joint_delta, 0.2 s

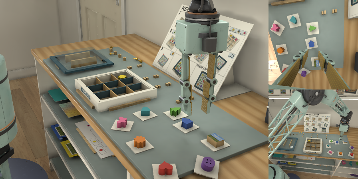R joints 92 47 81 -6 50 -124, -30 -915 101, -8 -4 -100, 59 -81 -2, 44. Torso joints 48. Base. Camera -879 -1059 546, 84 33 -43, 37 -93 0

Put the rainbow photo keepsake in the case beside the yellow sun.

R528543407545557348500 B500500500
